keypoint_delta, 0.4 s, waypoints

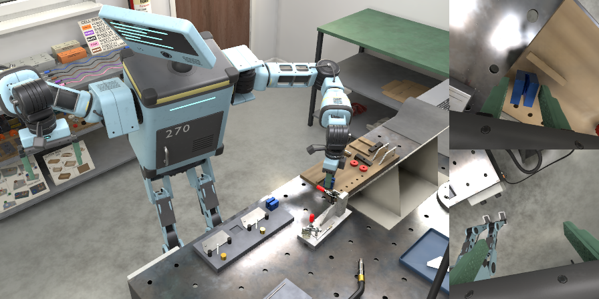R -451 700 884, 0 100 0, -88 0 -48, 110. L 375 1080 1255, 0 100 0, 43 0 90, 44. Base. Camera 1125, -1 59 80, 100 2 0

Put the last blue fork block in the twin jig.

R500500500 L500500500482500461518500539
